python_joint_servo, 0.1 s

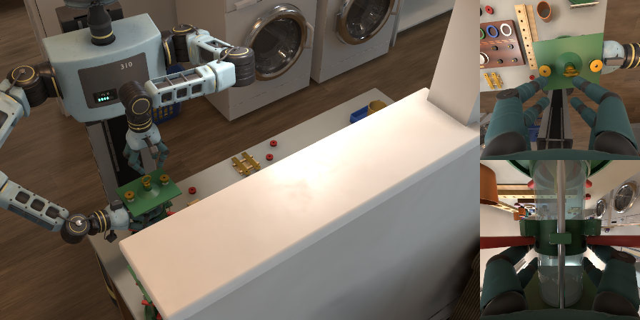R joints 80 49 -114 96 -4 46 -27, 414 -30 154, -17 95 -27, -98 -17 0, 67, tips 18 -41 131, 19 43 131, -19 39 131, -19 -37 131. L joints 104 18 -86 101 -76 96 -3, 390 -5 302, 0 0 -100, 5 -100 0, 34, tips 19 25 131, 19 -25 131, -19 -25 131, -19 25 131. Torso joints 713. Base. Camera 1428 -197 1343, -64 29 -71, 42 91 -2
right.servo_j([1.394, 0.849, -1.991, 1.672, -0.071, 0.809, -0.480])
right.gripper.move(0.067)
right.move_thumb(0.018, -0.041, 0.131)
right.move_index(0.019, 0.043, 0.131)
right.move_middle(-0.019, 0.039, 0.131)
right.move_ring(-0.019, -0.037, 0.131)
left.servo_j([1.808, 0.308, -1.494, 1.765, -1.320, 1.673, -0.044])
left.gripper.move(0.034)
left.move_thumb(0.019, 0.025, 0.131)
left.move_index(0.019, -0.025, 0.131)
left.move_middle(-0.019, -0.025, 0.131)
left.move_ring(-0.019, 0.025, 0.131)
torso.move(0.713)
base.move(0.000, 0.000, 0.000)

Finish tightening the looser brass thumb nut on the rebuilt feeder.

right.servo_j([1.387, 0.852, -1.986, 1.670, -0.066, 0.815, -0.488])
right.gripper.move(0.053)
right.move_thumb(0.018, -0.009, 0.124)
right.move_index(0.024, -0.007, 0.114)
right.move_middle(-0.014, -0.008, 0.113)
right.move_ring(-0.014, 0.008, 0.114)
left.servo_j([1.842, 0.221, -1.533, 1.675, -1.304, 1.631, 0.519])
left.move_thumb(0.019, 0.026, 0.131)
